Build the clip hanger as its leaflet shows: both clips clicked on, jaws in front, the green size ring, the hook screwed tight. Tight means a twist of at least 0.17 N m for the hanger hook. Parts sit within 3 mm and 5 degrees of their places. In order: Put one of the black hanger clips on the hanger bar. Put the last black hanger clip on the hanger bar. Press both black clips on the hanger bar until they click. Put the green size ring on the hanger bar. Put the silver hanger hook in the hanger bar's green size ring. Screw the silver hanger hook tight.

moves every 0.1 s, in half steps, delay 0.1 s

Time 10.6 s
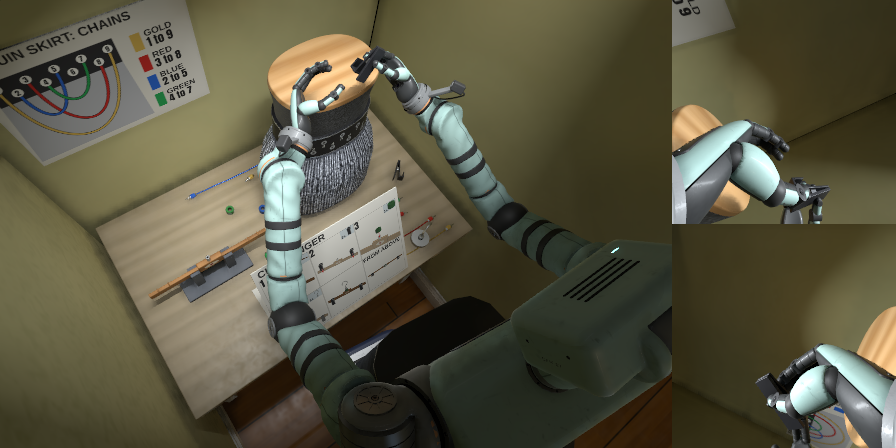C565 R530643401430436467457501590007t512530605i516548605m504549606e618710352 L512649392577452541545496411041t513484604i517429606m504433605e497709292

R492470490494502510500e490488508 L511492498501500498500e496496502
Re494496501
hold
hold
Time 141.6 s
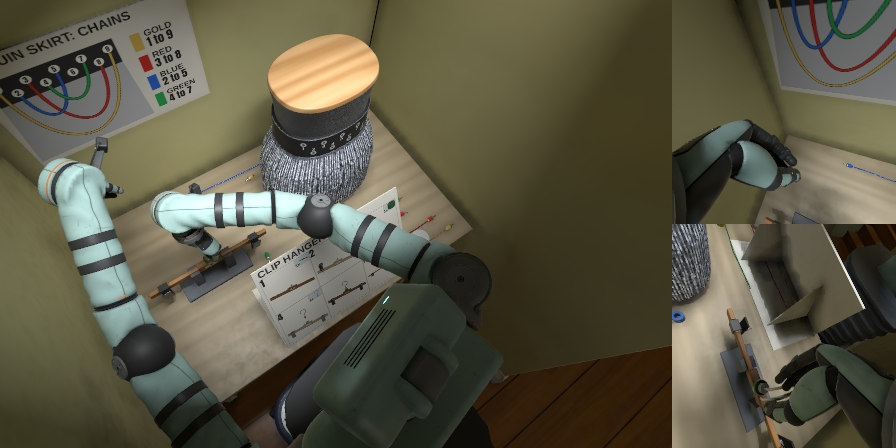C565 R441744344463590523577544453024t512521605i517557605m504557605e510694342 L405697355538585537593464488002t513468605i518454605m504453605e440681273

R498496494498616501500
R496498495498616501500
R496498498498616501500e507490512
R497496500500616500500
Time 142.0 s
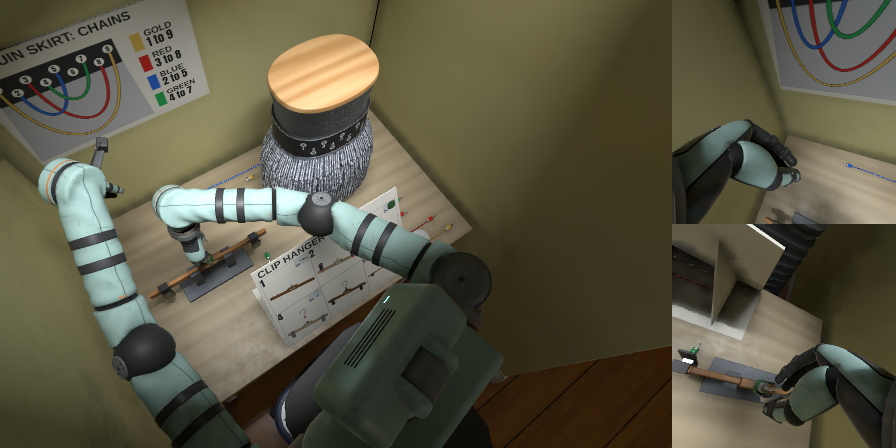C565 R441744344499590544501544410024t512521605i517557605m504556605e510693343 L405697355538585537593464488002t513468605i518454605m504453605e440681273

R497496500500616500500
R497498500500616503500
R498498501500616503500
R498496504498616501500t501500500m499502501
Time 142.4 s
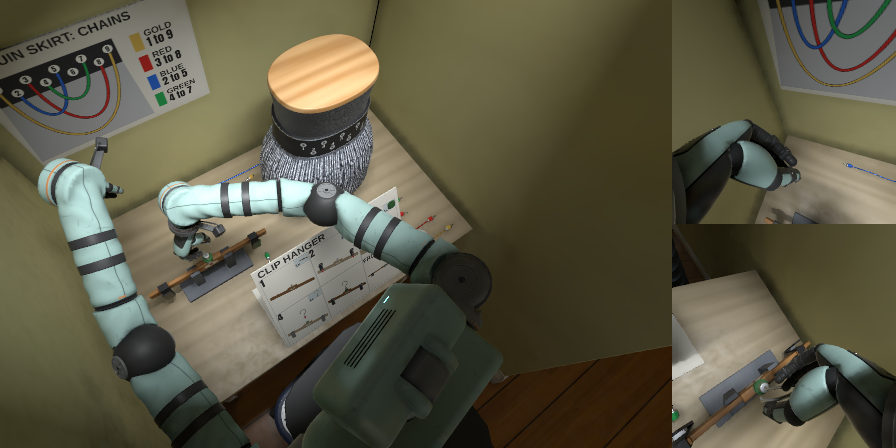C565 R441744343534590529431544443024t512521605i517557605m504557605e513691348 L405697355538585537593464488002t513468605i518454605m504453605e440681273

R499496506500616500500e508480514
R501496504500600500500m499502500
R502492499498518501500t502501500
R506486495500430500500
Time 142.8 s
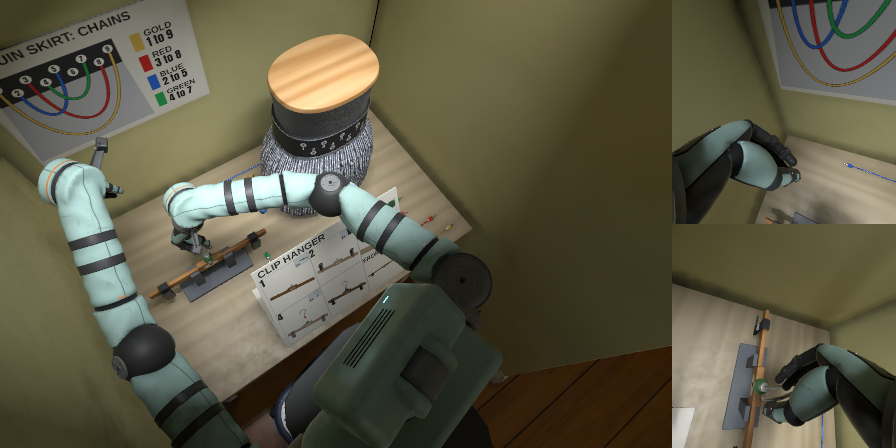C565 R440744344544590498410544504025t512520605i517557605m503559606e515687352 L405697355538585537593464488002t513468605i518454605m504453605e440682273

R508474494500390500500t500501500m500499500
R507464492500384500500
R508462494500384500500t499500500m501499500
R509466495500384500500
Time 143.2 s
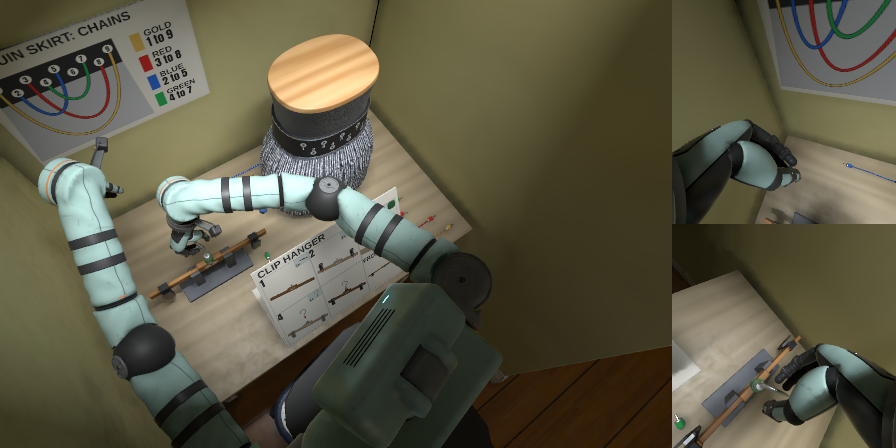C565 R441738344531590530435544438024t513521605i517557605m503558606e514688350 L405697355538585537593464488002t513468605i518454605m504453605e440681273

R509478495500382500500
R510488497502384499500
R512494499502384499500e484498477
R511496501502384499500e488498481
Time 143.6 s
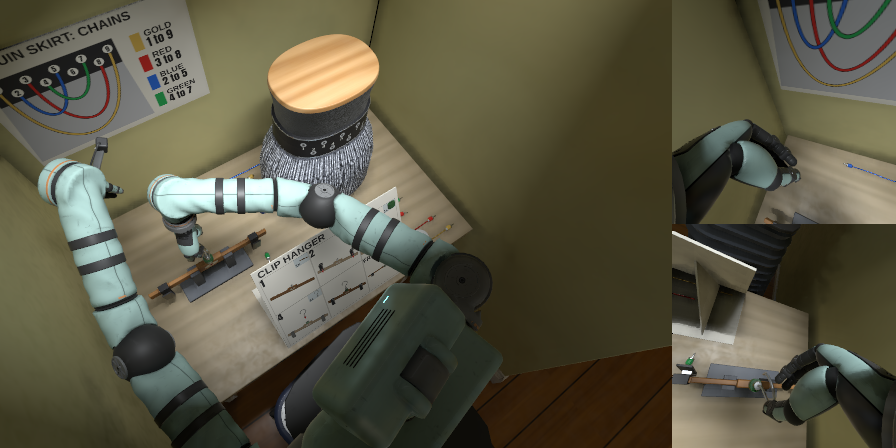C565 R441734344496590544507544410024t513521605i517557605m504558606e511688346 L405697355538585537593464488002t513468605i518454605m504453605e440682273

R510498503502384499500e491504485
R508498504502384499500e494508489
R506496505500384500500e497510492
R505498506500384500500e500512497
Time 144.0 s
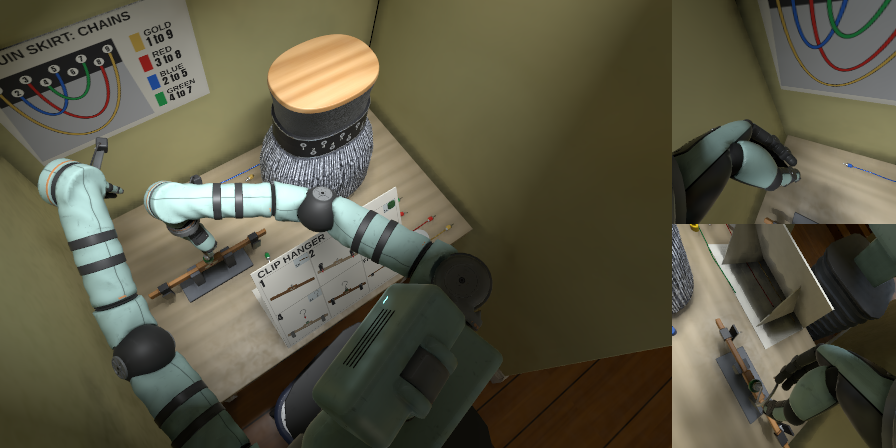C565 R441734344463590524575544450024t513521605i517557605m504558606e510689344 L405697355538585537593464488002t513468605i518454605m504453605e440682273

R504504505503384500500e502508503
R502512503503394500500e506504508
R502532503500438500500e504514502
R503548500500492500500
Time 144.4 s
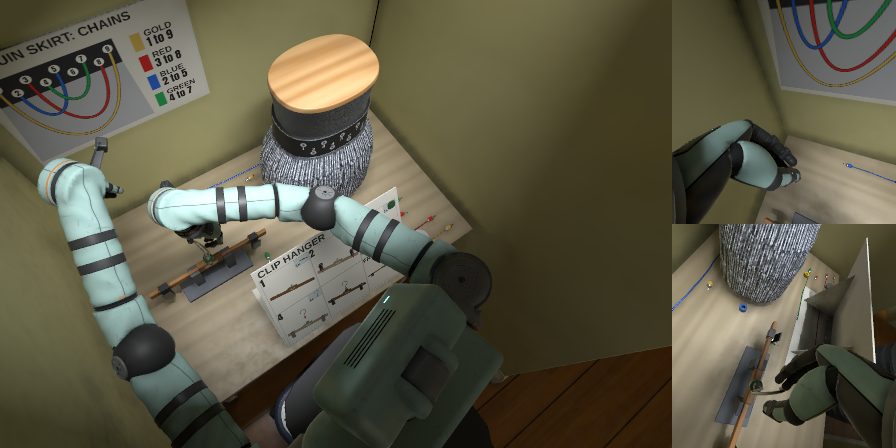C565 R441737344457590491587544520024t513521605i517557605m504558606e511691346 L405697355538585537593464488002t513468605i518454605m504453605e440681273

R504536495500550500500
R504512492500594500500
R504500492501610502500
R504496492501612502500m500499500
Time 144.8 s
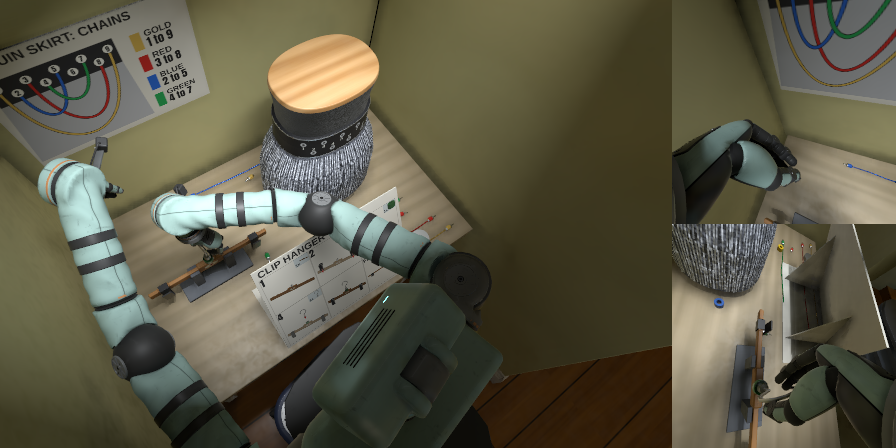C565 R441744344457590506589544489024t512521605i517557605m504558606e510693344 L405697355538585537593464488002t513468605i518454605m504453605e440681273

R502496493498612501500
R499496493498612501500
R498496494500612500500m499499499
R499496496500612500500t501500499
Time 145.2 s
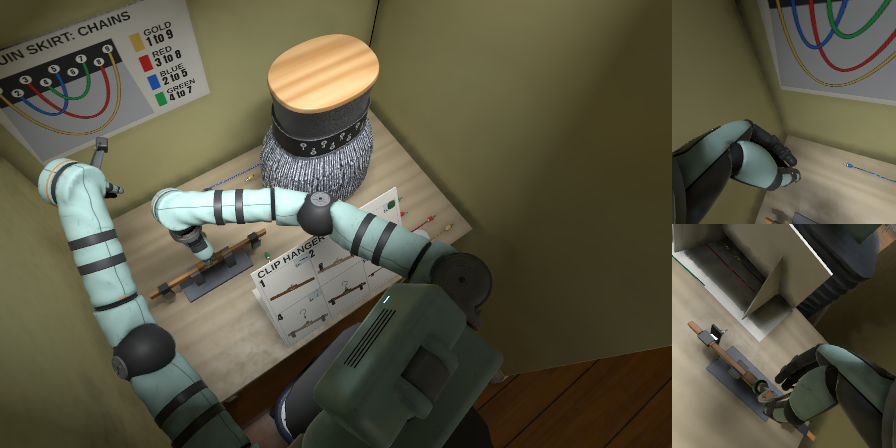C565 R441744344480590540541544420024t512521605i517557605m504558606e510692343 L405697355538585537593464488002t513468605i518454605m504453605e440681273

R498496497498614501500e506490511
R498496497498608501500
R499496498498582501500t502501500
R500496500500554503500t505502500
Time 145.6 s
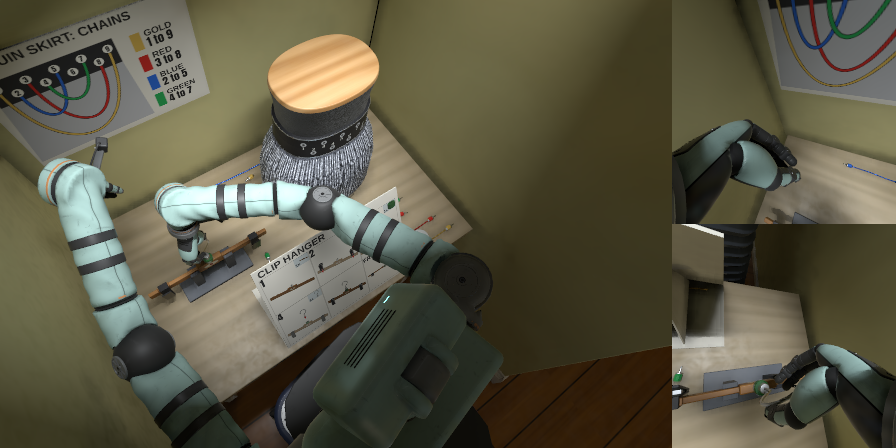C565 R441744343515590541470544416026t509519604i517557605m504558605e511690345 L405697355538585537593464488002t513468605i518454605m504453605e440681273

R500496500501538502500
R501498502500532500500t508503500
R502498499500520500500t509504500
Rt511504500m498498500
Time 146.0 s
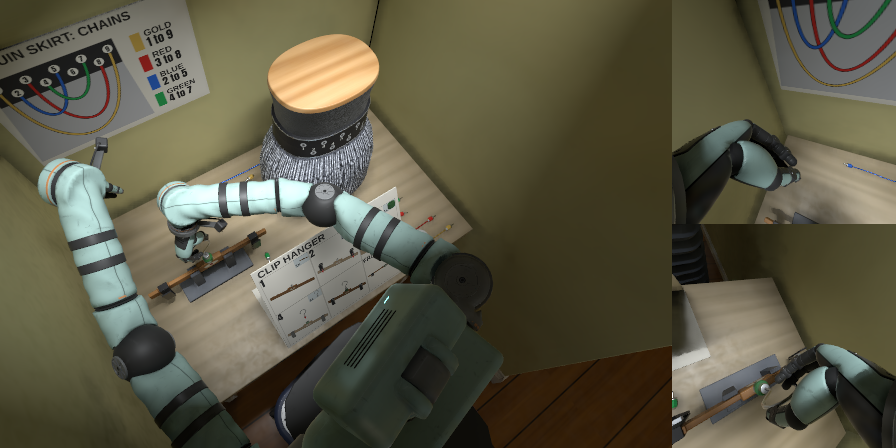C565 R441744343526590536448544427027t507519604i517557605m505559605e512690347 L405697355538585537593464488002t513468605i518454605m504453605e440681273

R503496500t512505500
Rt513506500
R503498500501504502500t514506500
R502498499501508502500t515506500
R502498499501512502500t516506500m497497500
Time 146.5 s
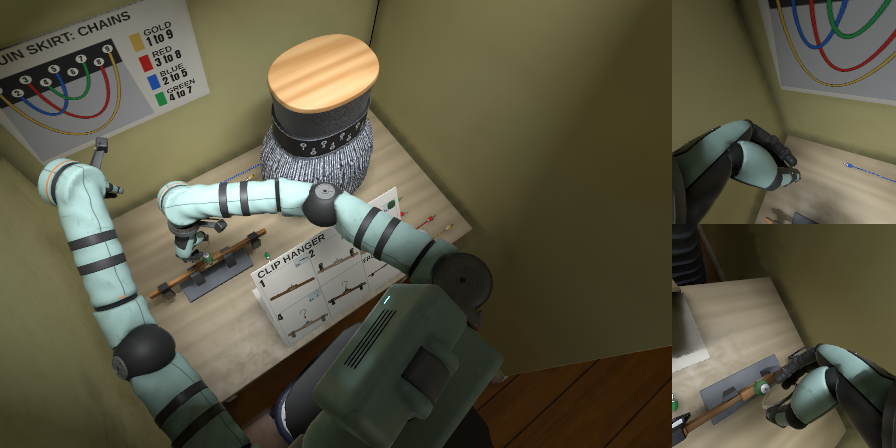C565 R441744343526590535447544427027t507519604i517557605m505559605e512690347 L405697355538585537593464488002t513468605i518454605m504453605e440681273

R501498502501512502500t517508499
R501498502t518509499m497496500
Rt503504499
Rt493498500m499498499
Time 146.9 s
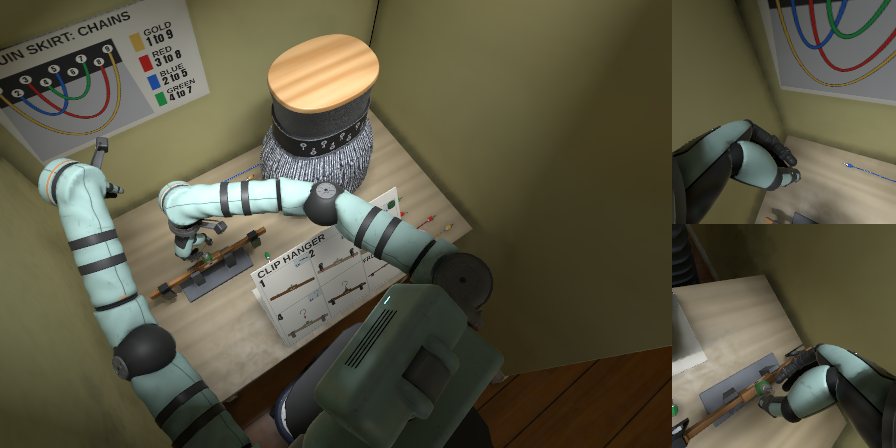C565 R441744343528590534443544430021t522524604i517557605m502557606e512689348 L405697355538585537593464488002t513468605i518454605m504453605e440681273

Rt490496501
R502498503500512500500
R501498502500522500500m499500500
R501496502501516502500
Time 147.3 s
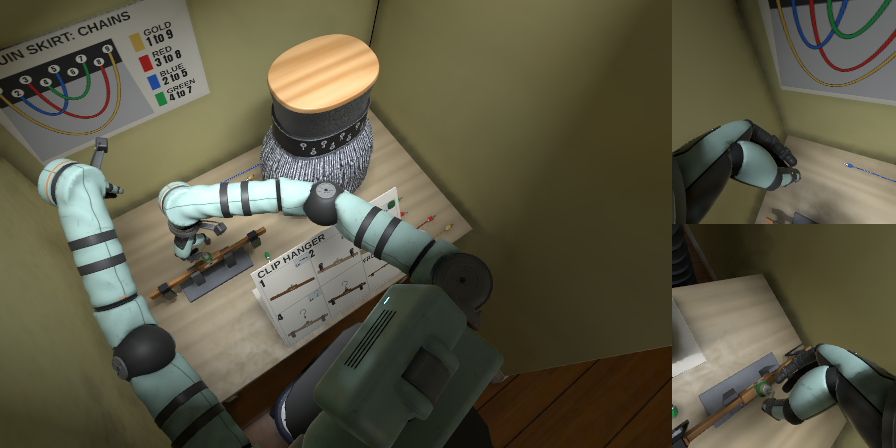C565 R441744343529590533440544433022t514522605i517557605m502556605e513689348 L405697354538585537593464488002t513468605i518454605m504453605e440681273

hold
hold
R501498504500512500500m500501500
R501498504500522500500
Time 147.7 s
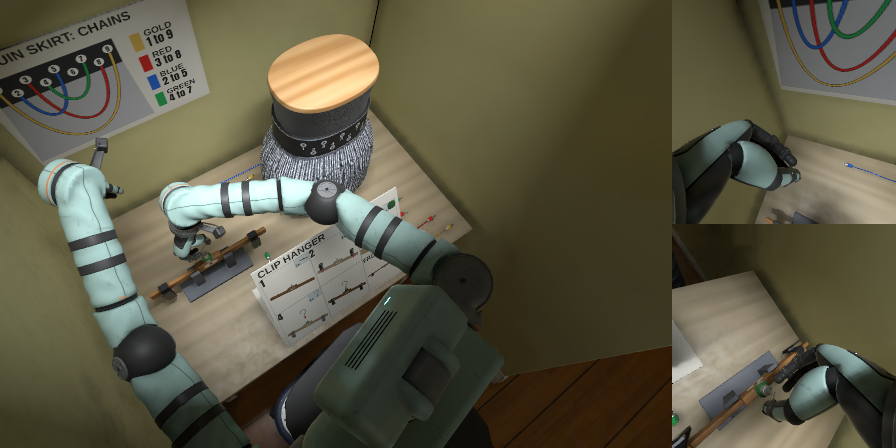C565 R441744343531590531436544437023t513521605i517557605m502557605e513689348 L405697354538585537593464488002t513468605i518454605m504453605e440681273

R501496504500516500500
Rm500500499
hold
R501498504503502500500m500499500
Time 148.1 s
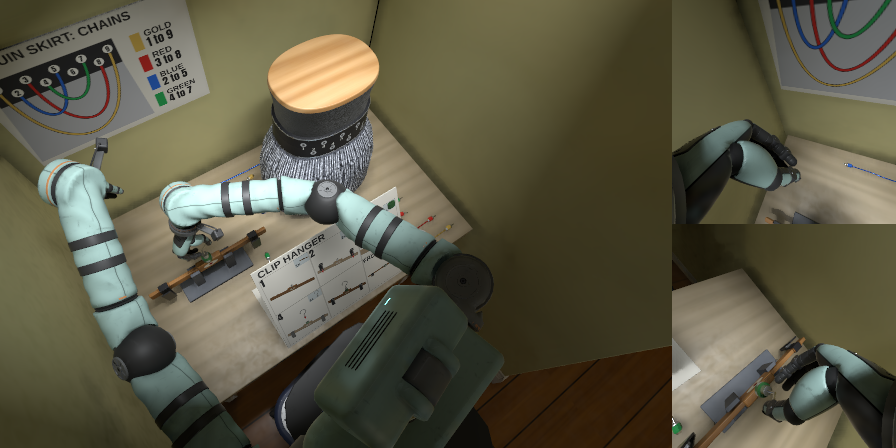C565 R441744343534590527430543443024t513521605i517557605m503558605e513689349 L405697354538585537593464488002t513468605i518454605m504453605e440681273

R502498503
Rm499500501
hold
R504498505500502500500m498500500
R502498506500512500500
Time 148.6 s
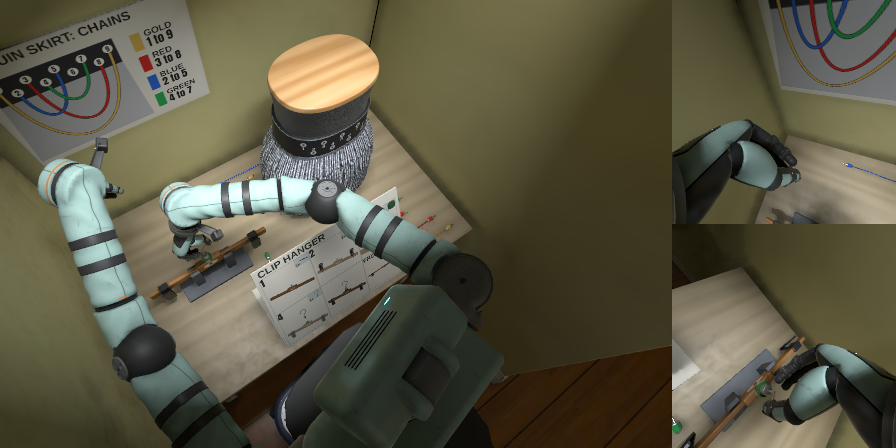C565 R441744343534590528430544444024t513521605i517557605m504558605e513689349 L405697354538585537593464488002t513468605i518454605m504453605e440681273

R501498504500522500500m498499500
hold
R502498506503506500500
hold
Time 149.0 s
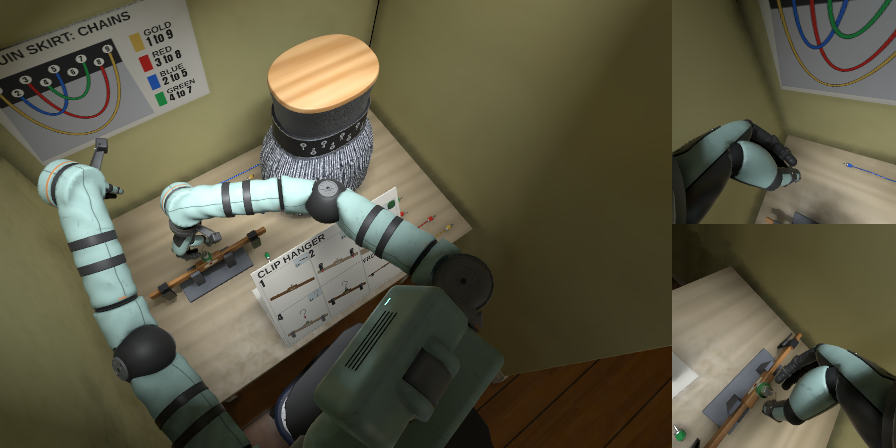C565 R441744342536590524425543450024t513521605i517557605m504558605e513689349 L405697354538585537593464488002t513468605i518454605m504453605e440681273

hold
R502498509500514500500m498498500
R502498509500524500500
Rm497498499
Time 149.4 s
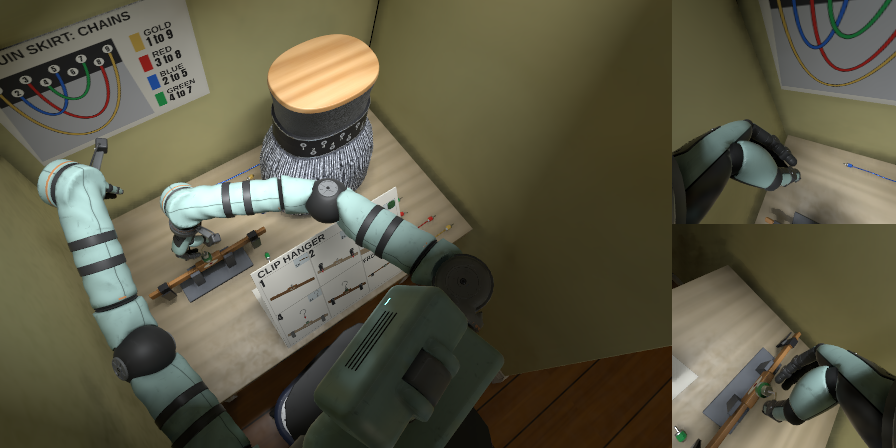C565 R441744342538590522423544454024t513521605i517557605m504559606e514689349 L405697354538585537593464488002t513468605i518454605m504453605e440681273

Rm497497499
R503498510501504502500
hold
hold
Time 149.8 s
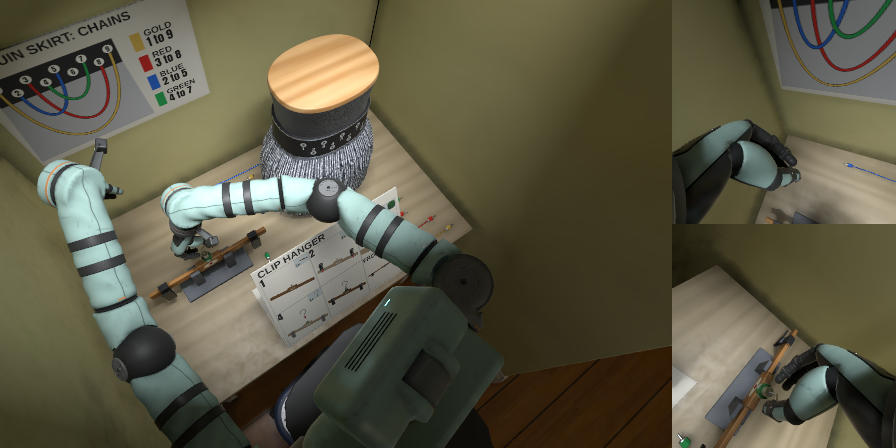C565 R441744342539590519420543459024t513521605i517557605m503558605e514689350 L405697354538585537593464488002t513468605i518454605m504453605e440681273

R501498512502514499500
R501498512502524499500
R503498513503518500500m498497499
hold
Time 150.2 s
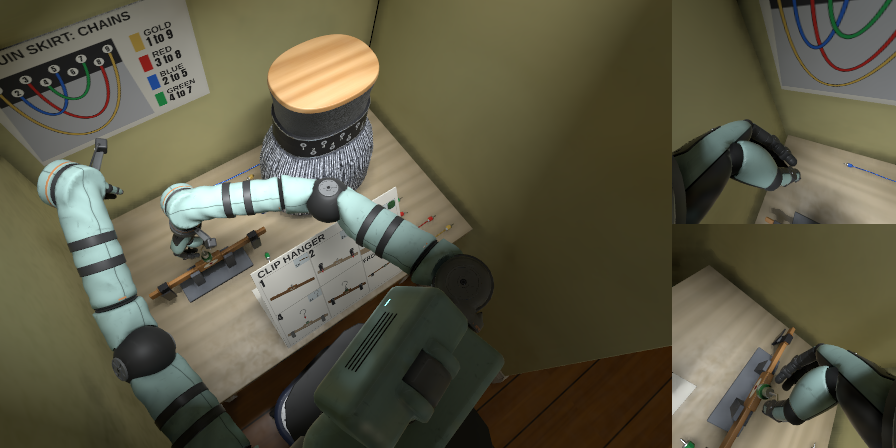C565 R440744342541590516417544465024t513521605i517557605m503558605e514688350 L405697354538585537593464488002t513468605i518454605m504453605e440681273

hold
R502498516503516500500
R502498516503526500500
hold
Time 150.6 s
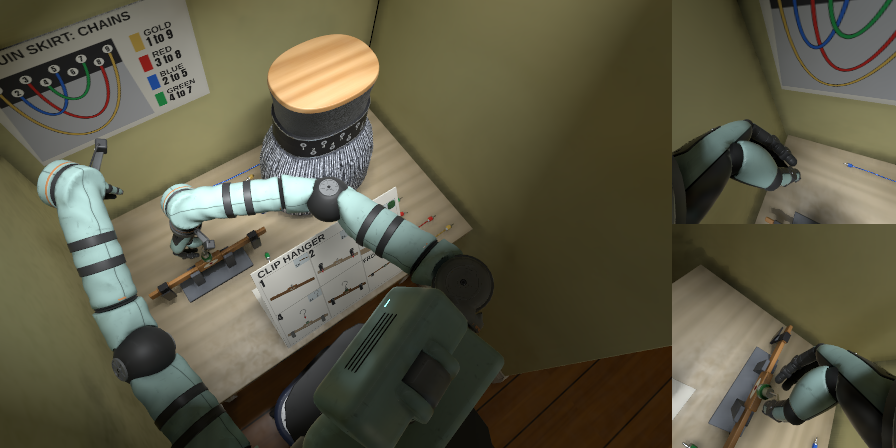C565 R440744341541590514415543470024t513521605i517557605m504558605e514688350 L405697354538585537593464488002t513468605i518454605m504453605e440681273

R503498518502508499500
R503498518
hold
hold
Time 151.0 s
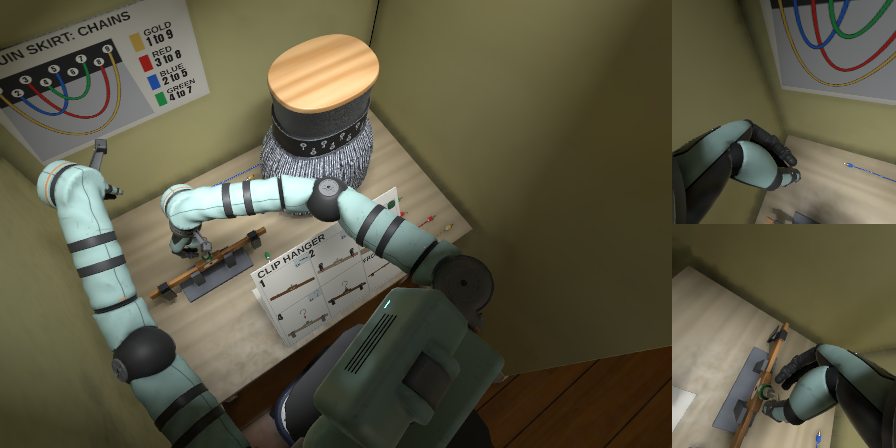C565 R440744341542590511414544475024t513521605i517557605m504558605e514688350 L405697354538585537593464488002t513468605i518454605m504453605e440681273

Rm496497500
hold
Rm496496499
R505500514
R509500511503502500500
R511498507503498500500
R512498503503496500500
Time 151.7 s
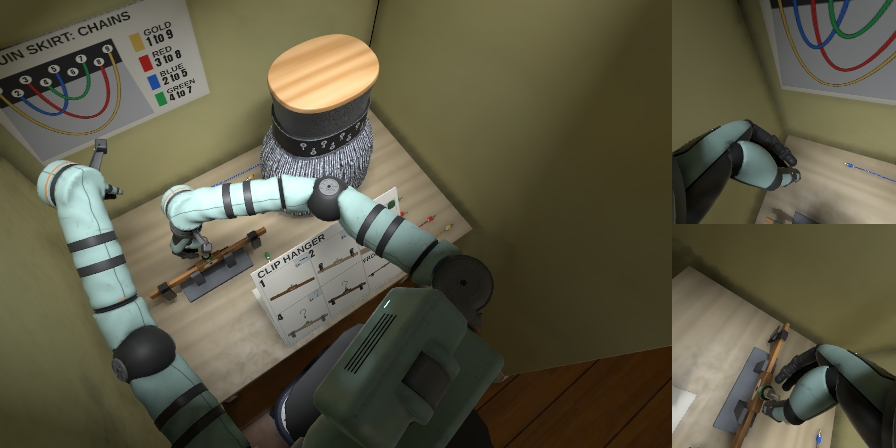C565 R440744341542590511414544475024t513521605i517557605m503558605e514688351 L405697354538585537593464488002t513468605i518454605m504453605e440681273

R514498502501496502500
R514498499500494500500
R514496495502494499500
R512494493502492499500m500496499
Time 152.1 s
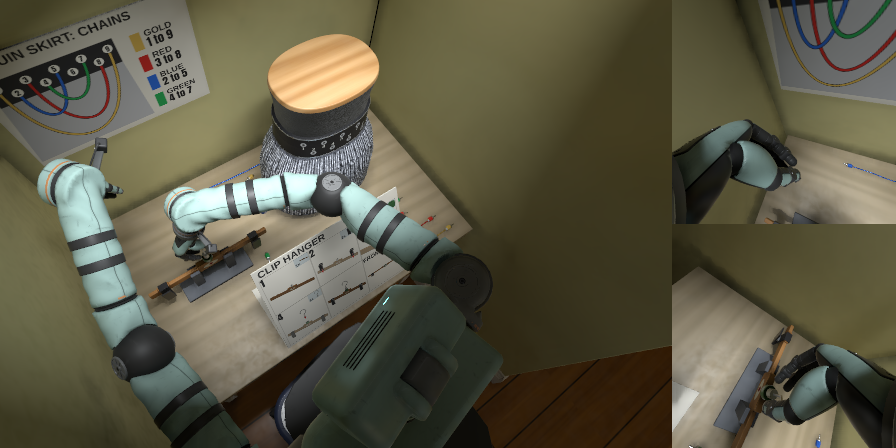C565 R442744340541590513414543471024t513521605i517557605m501558605e516688353 L405697354538585537593464488002t513468605i518454605m504453605e440681273

R512488493500492500500
R511478491500494500500m501499500
R508462491m501502501
R505446494m502503501
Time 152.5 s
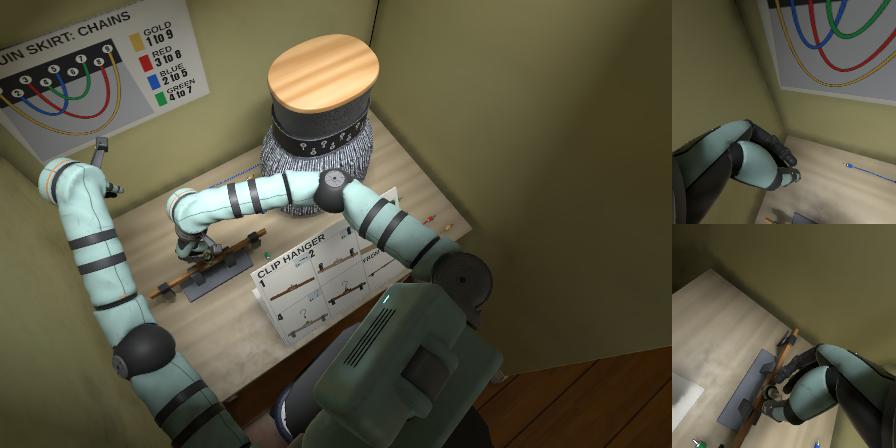C565 R444742339540590516417544466022t513521605i517557605m501554604e517687354 L405697355538585537593464488002t513468605i518454605m504453605e440681273

R502436496t500496500i500505500m502507501
R502432499t500492499i500508500m501510500
R501436502500500500500t500496500i500503500m501504500
R500446503t500493500i500506500m500506500
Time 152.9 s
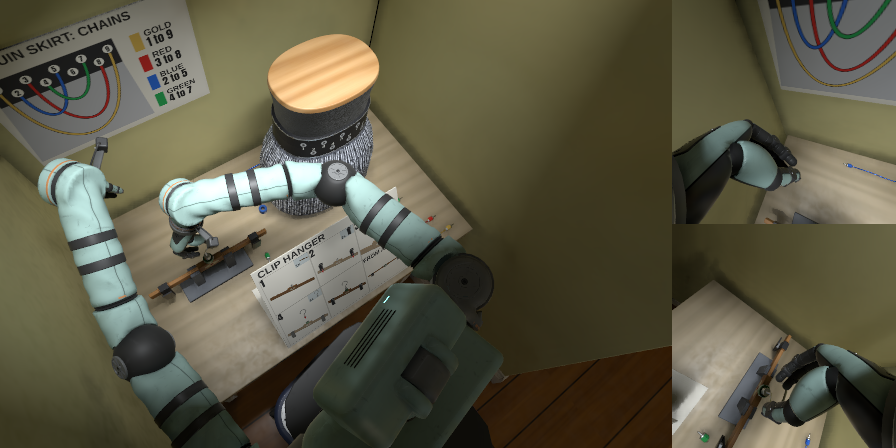C565 R444731338540590517417544466028t513519605i518560605m503559605e517679355 L405697355538585537593464488002t513468605i518454605m504453605e440681273

R501464502t500492500i500507500m500507500
R503484500i500507500m500507500
hold
hold
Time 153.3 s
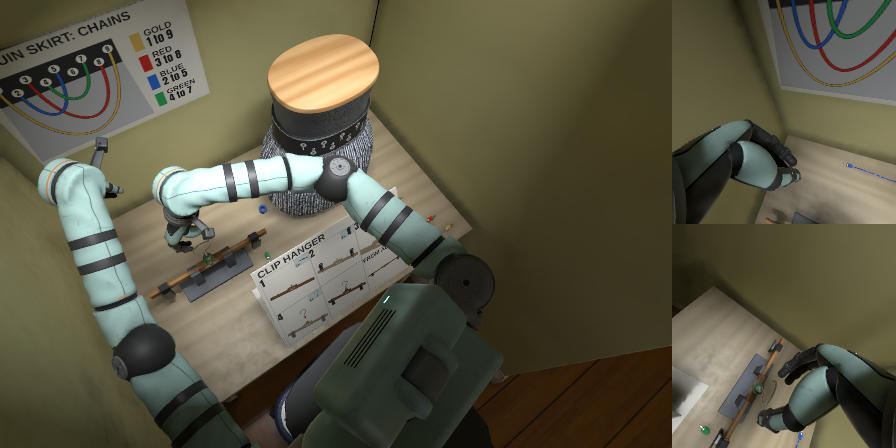C565 R444721338540590517417544466045t513511605i518568606m503568605e517675354 L405697355538585537593464488002t513468605i518454605m504453605e440681273

hold
Lt500505499i500495500m500495500
Lt500510499i500489500m500489500
Lt500515500i500484500m500485500
Lt500513500m500488500
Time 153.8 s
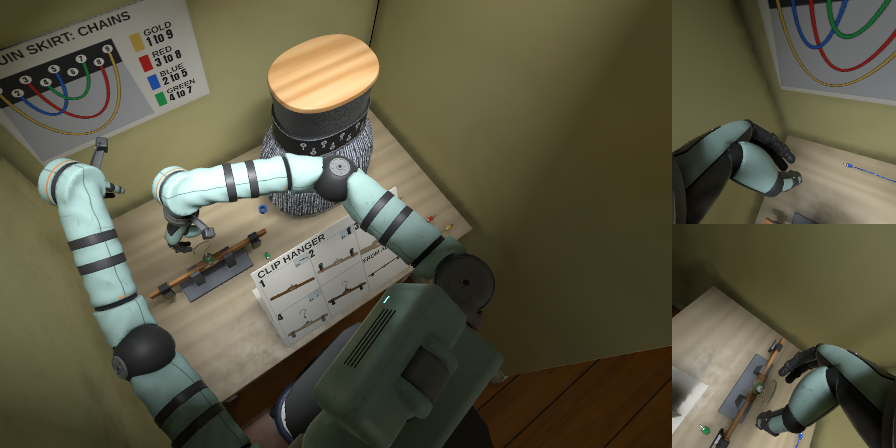C565 R444721338540590517417544466050t513508605i518570605m503570605e517675354 L405697355538585537593464488011t513472604i518449605m504449605e440681273

hold
Lm500497500
hold
hold
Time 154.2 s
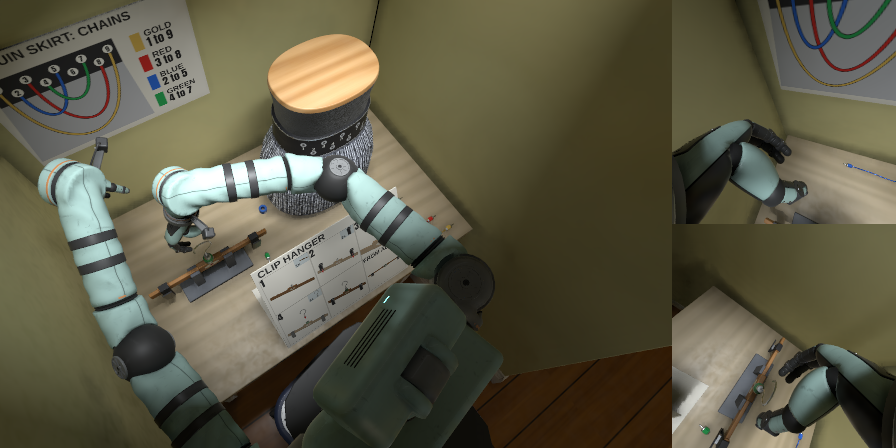C565 R444721339540590517417544466050t513508605i518570605m503570605e517675354 L405697355538585537593464488035t513485604i518437605m503437605e440681273

hold
hold
hold
hold
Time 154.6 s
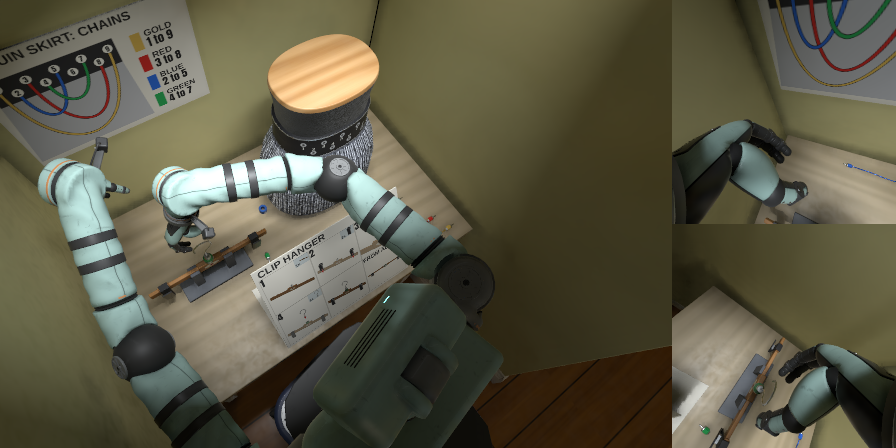C565 R444721338540590517417544466050t513508605i518570605m503570605e517675354 L405697355538585537593464488036t513485604i518437605m503437605e440681273

hold
hold
hold
hold
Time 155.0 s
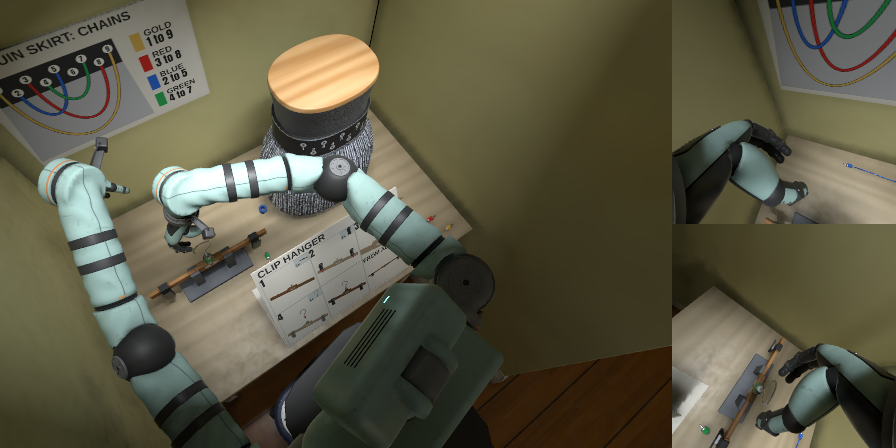C565 R444721339540590517417544466050t513508605i518570605m503570605e517675354 L405697355538585537593464488036t513485604i518437605m503437605e440681273

done
